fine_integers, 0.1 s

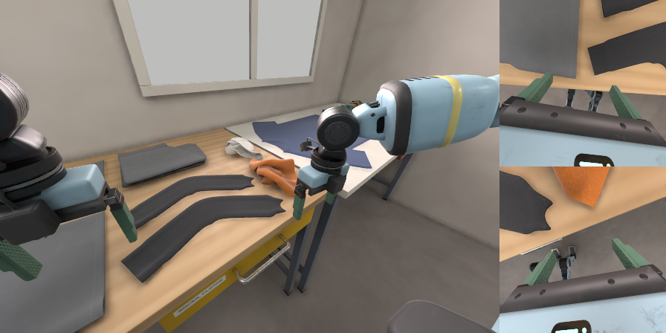R 459 -327 837, 0 0 -100, 4 -100 0, 105. L 486 116 916, 0 0 -100, 5 -100 0, 106. Base. Head -26 31. Camera 249 -39 1149, 77 -37 -52, -44 -90 0
45866,-32681,83670,-31402,-697,7,10508,48631,11601,91645,31402,718,-1,10584,0,0,0,-4510,5497

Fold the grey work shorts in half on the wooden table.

45223,-31258,84170,-31312,-2476,8,10108,48707,12676,91645,31310,2497,-1,10084,-1,2,0,-4496,5499
